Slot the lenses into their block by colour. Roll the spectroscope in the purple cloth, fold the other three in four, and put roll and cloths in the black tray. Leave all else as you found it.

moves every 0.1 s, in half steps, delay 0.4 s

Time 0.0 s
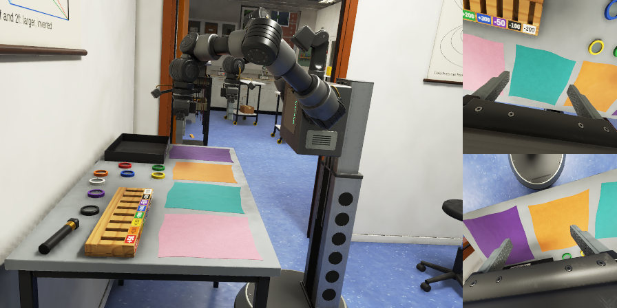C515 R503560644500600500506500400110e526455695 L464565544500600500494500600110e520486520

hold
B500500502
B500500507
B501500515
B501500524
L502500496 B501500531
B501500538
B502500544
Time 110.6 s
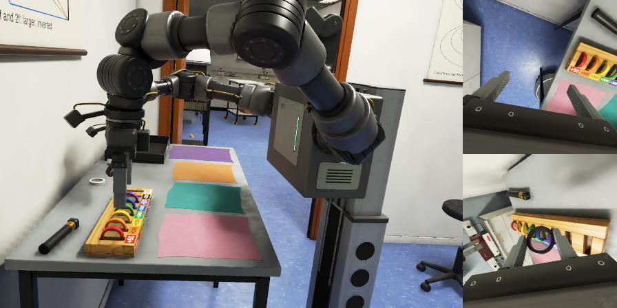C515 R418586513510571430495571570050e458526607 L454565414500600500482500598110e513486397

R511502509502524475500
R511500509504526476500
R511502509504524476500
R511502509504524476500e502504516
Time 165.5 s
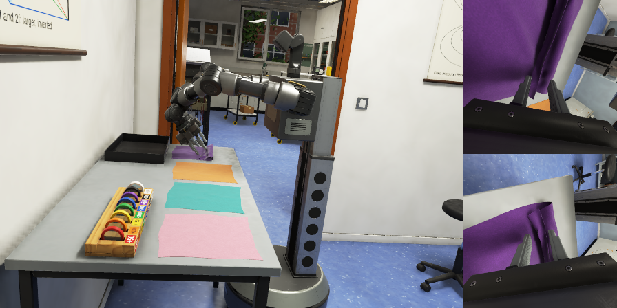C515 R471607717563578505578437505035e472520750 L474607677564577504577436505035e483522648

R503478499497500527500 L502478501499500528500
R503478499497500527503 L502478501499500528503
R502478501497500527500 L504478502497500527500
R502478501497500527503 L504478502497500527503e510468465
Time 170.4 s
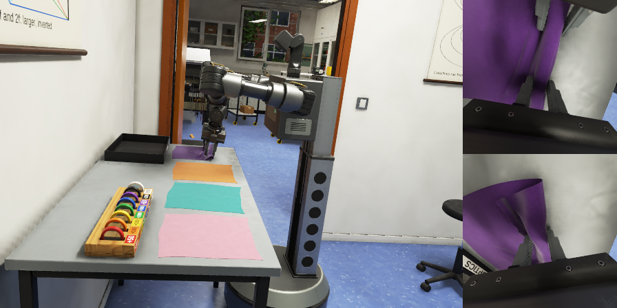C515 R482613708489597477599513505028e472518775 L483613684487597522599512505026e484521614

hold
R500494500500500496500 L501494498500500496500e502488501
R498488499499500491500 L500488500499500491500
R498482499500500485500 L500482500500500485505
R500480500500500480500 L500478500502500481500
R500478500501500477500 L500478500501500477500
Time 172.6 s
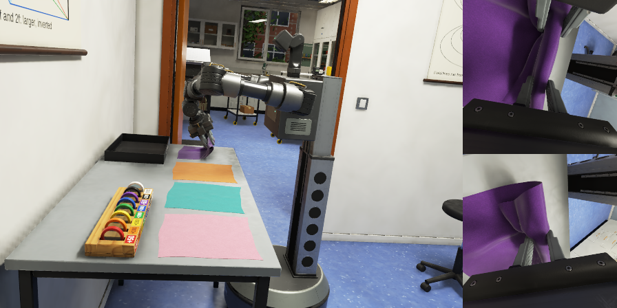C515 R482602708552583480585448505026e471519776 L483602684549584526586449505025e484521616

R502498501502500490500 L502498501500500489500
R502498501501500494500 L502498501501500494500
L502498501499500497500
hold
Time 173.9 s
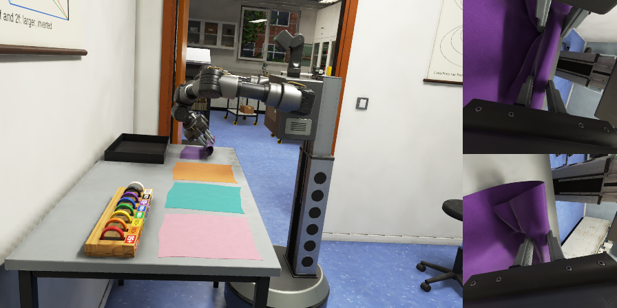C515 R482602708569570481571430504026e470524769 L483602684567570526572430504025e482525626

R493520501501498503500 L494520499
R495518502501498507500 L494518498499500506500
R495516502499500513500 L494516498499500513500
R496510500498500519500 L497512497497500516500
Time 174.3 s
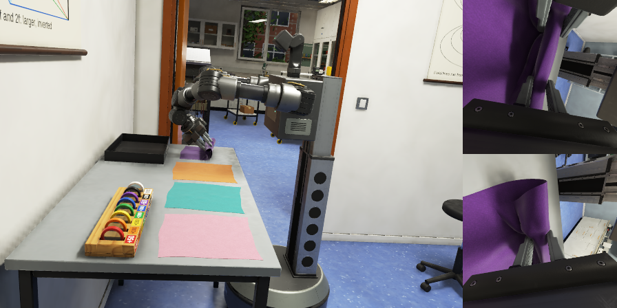C515 R480606708570568481570429504026e470526766 L482605684568569526570429504025e481527629

R497508501499500523500 L499508497498500521500e505488467
R497504501500500526500 L499506497498500525500
R497504501499500528500 L497504497499500528500
R497502501499500528500 L496502498499500528500
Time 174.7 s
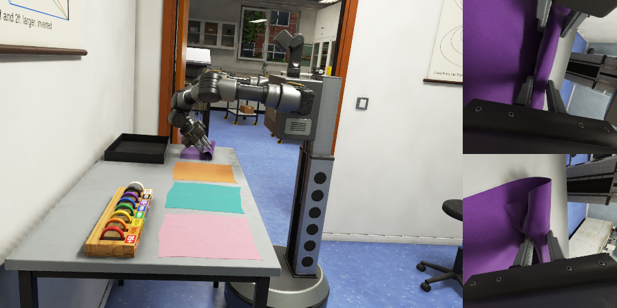C515 R479610708567572481573432504026e470527766 L480609684565572526573432504025e481529629

R497502501497500527500e505480524 L496504498497500527500
R497504503498500525500 L498504499498500525500
R497502503499500523500 L498502499499500523500
R497502501500500520500 L499500497498500519500
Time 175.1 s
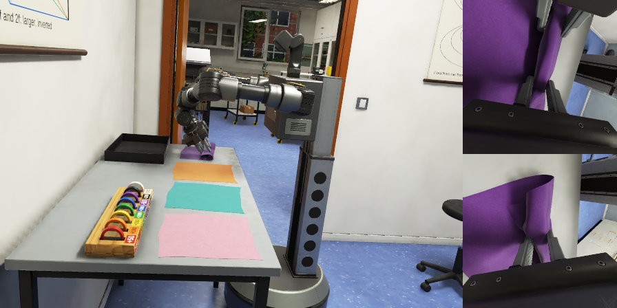C515 R478611708553582481584447505026e470526772 L480611684551582525584446504025e482527621

R497502501500500515500 L499500497498500514500
hold
L498500499
hold
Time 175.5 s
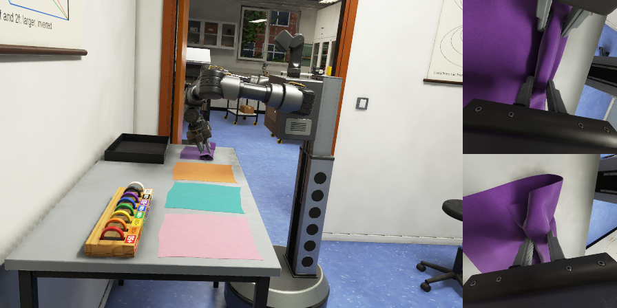C515 R478612708537591480593463505026e471522776 L479612684535590525593463505025e483524616

hold
hold
R500500500500500496500 L501500498500500496500
R502498501499500491500 L503500499499500491500
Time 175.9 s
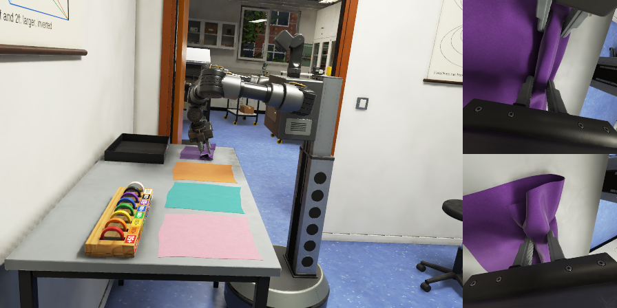C515 R478612708531593480595469505026e471521777 L479612684529593524595469505025e484524615

R504498502502500486500 L505498498500500485500
R504496502502500481500 L505496498500500480500
R506496502502500479500 L505496498500500478500
R506496502502502479500 L507496499500500478500
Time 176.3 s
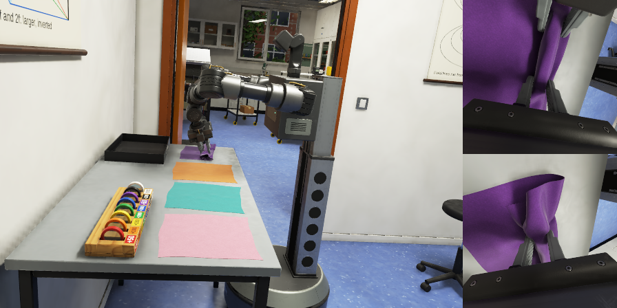C515 R478612708533592479594467505026e471522777 L479612684531592524594467505025e484524615

R508496501501502483500 L510496498501500483500
R510496502501500487500 L513498499501500487500
R514496502 L515500500
R514498502 L516500498499500497500
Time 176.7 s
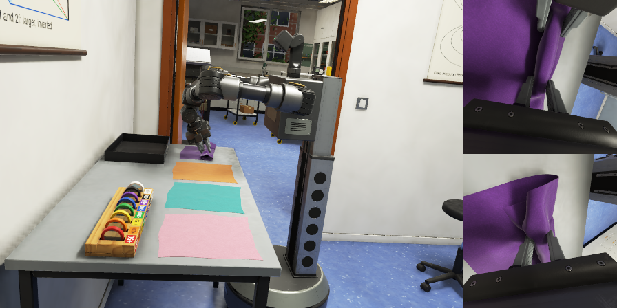C515 R479611708545587480589455505026e471524775 L480611684543587525589454505025e483525617

R513500501498500504500 L513500499498500504500
R510500502499500508500 L511502500499500508500
R508502501500500515500 L509502499498500514500
R506502501500500520500 L505504498498500519500
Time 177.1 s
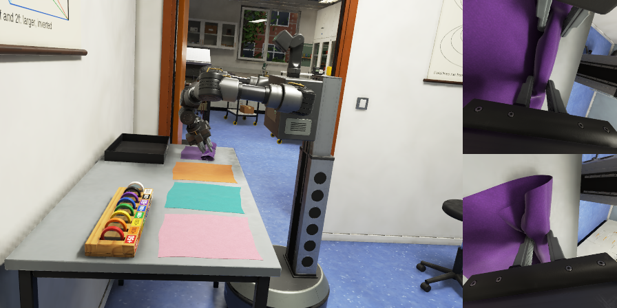C515 R481611708552583480585448504026e470525774 L482611684549583525585448505025e483527619

R502502501500500522500 L503504499498500521500
R499502502498500521500 L503504499498500521500
R499504502497500516500 L501504498499500517500e504488491
R499502502499500513500 L501504498499500513500
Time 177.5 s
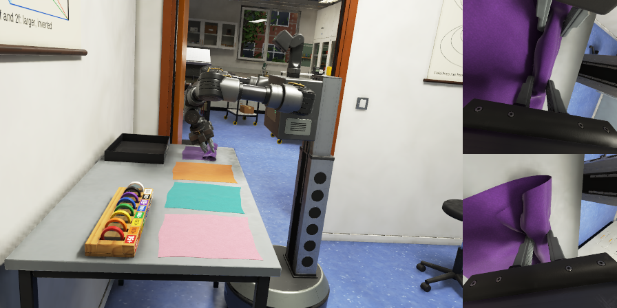C515 R483611708545587480589455505026e471525776 L484611684543587525589455505025e483527616

hold
hold
hold
hold
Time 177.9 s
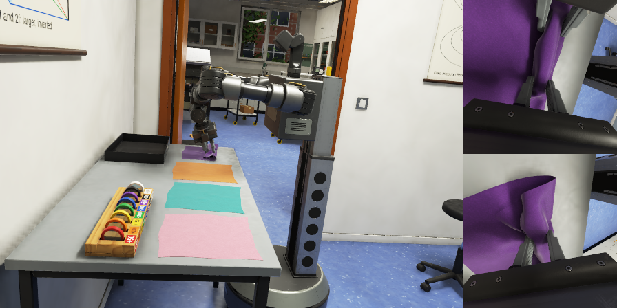C515 R483612708533592479594467506026e471523779 L485612684530592524594468505025e484525613

L500500500500500500500
hold
hold
R500502500
L500500500
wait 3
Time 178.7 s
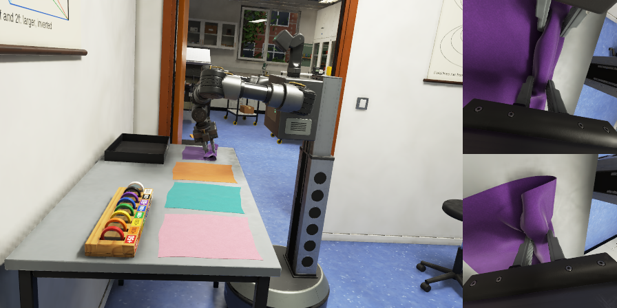C515 R483612708531593479595469506026e471523779 L485611684529593524595469505025e484524613

hold
L501504498
R500500500501502503510 L501506498500500500510
R500500500500502504509 L499504497498500504500
R497496501501500509513 L498502499499500508514
R497488501500500515500 L497494501500500515500
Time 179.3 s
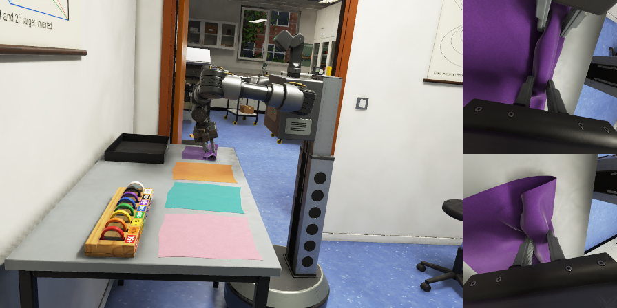C515 R483612708532593479595469506026e471523779 L484611684529593524595469505025e484524613

R500478500500500520500 L499480502500500522500
R503472499500500522500 L502470501499500523500
R505468498500500522500 L506468502498500521500
R512472497498500521500 L511474505498500519500
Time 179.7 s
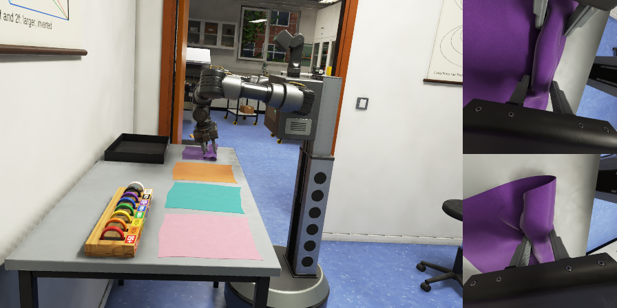C515 R483611708527594479596474505039e471522780 L484612684525594524596473506039e484524612

R519480495498500519500 L518480508498500519500
R521488496500500515500 L520486509500500515500
R519490497500500511500 L518490508500500511500
R510494498499500506500
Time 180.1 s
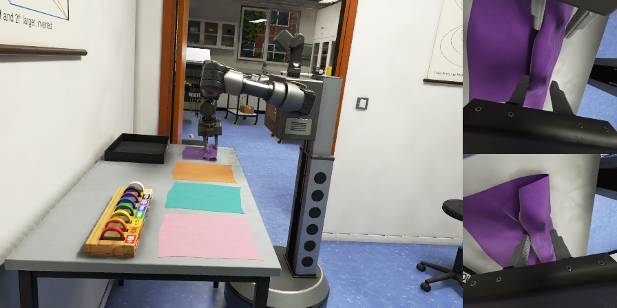C515 R484605708511597479599489505039e473516780 L485606685509597523599489506039e485518611

L503498503499502502500
hold
L500500500500500500500
R502502501500500500496 L501500498500500500496
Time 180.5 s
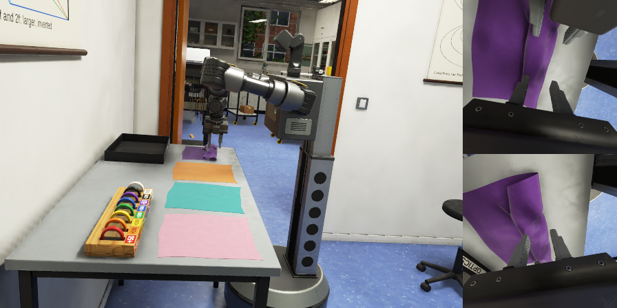C515 R488603707501598478600500505039e473512777 L489603686499597523600500506039e486514613

R503504499 L500504500
R501508498501498498500 L500506500
R498512499499498497496 L498510499500498500496
R498514499 L498512499
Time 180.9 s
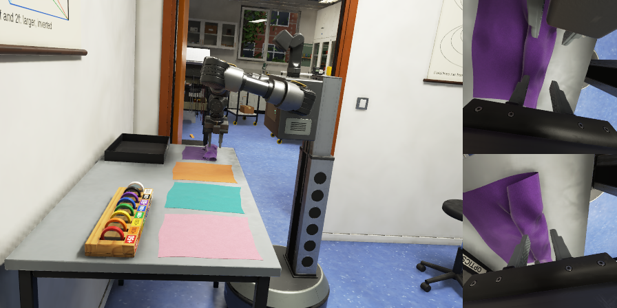C515 R488603707501598478600500505039e473512777 L489603686499597522600500505039e486514614

R500514500500500500496 L499512502500500500496
R500510500 L500510500500500500500
R500506500500500500496 L501508498500500500496
hold
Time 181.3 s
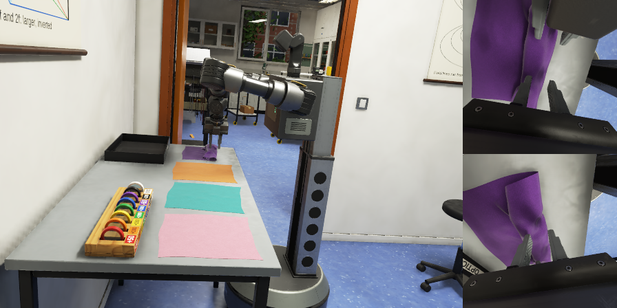C515 R488605707502597478600499505031e473513777 L489605686499597522600500506031e485515614

R502500501500500500496 L500500500500500500496
hold
R500500500500500500496 L500498500500500500496
L500500500
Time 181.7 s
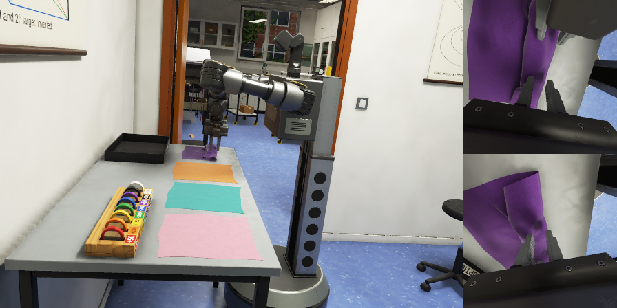C515 R488607707502597478600499506023e472515777 L489607686499597522600500506023e485517614

R500502500 L500502500
L500504500
R500502500
R500502500 L502502501
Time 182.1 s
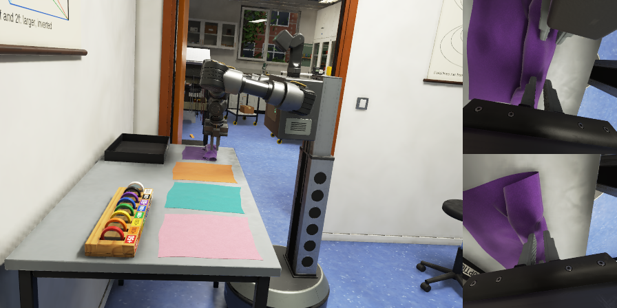C515 R488607707502597478600499506015e472516777 L489607686499597522600500506015e485517614

R500504500500500500497 L502504501500500500497
R498504499 L496504500
R492502499 L489504500
R487502499 L487502499
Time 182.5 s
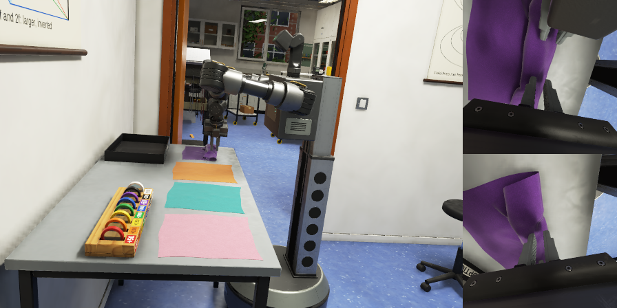C515 R488607707502597478600499506015e472516777 L488607686499597522600500506015e485517614

R485502500 L487502499
R487502501 L487504499
R487502499 L487504499
R486502498 L487502499
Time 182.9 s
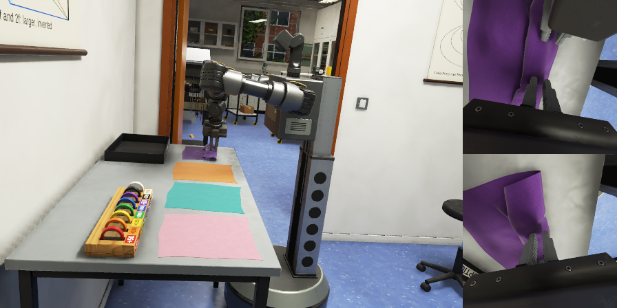C515 R486608707502597478600499506012e472516777 L487608686499597522600500506012e485518614

R486502498 L486502498
R487504499 L486504498
R487504499 L485504500
R485502500 L485504500
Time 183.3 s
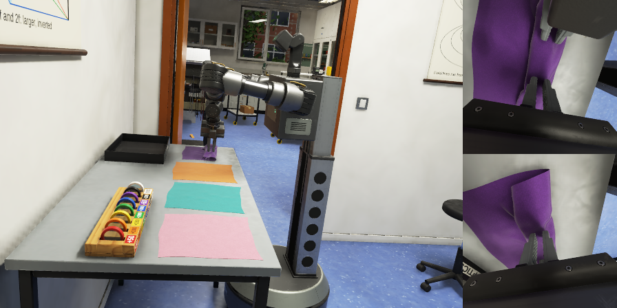C515 R483608706502597478600499506012e472517778 L484609686499597522600500506012e485519614

R485502500 L485502500
R487504499 L489502500
hold
hold
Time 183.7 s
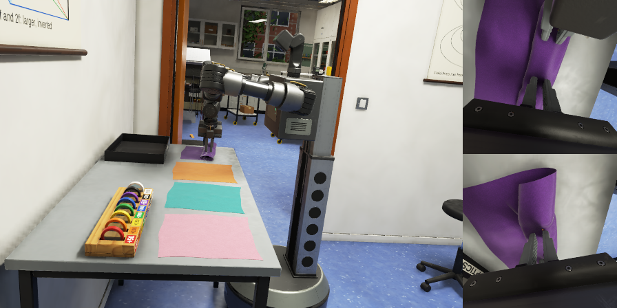C515 R481608706502597478600499506012e472518778 L481609686499597522600500506013e485519613

hold
hold
R500492500499504502500 L500492500500504500500
R503482499499506502497 L503482499500506500497
R513480499499506502503 L513478501500506500496
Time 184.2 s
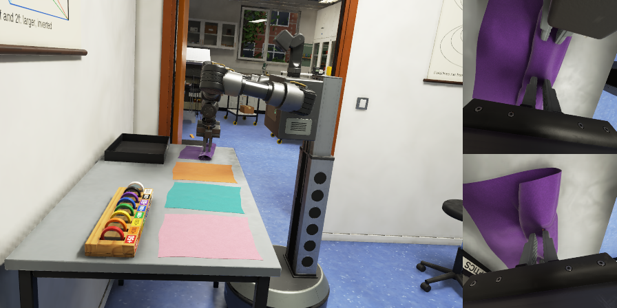C515 R479608706502597478600499506012e472518778 L480609686499597522600500506013e484519613

R525486502501506503497 L523482503499506502500
R532498503 L527496503
R532510501500500500496 L527512503500502500500
R522520500 L519520502
R506522501 L504520500
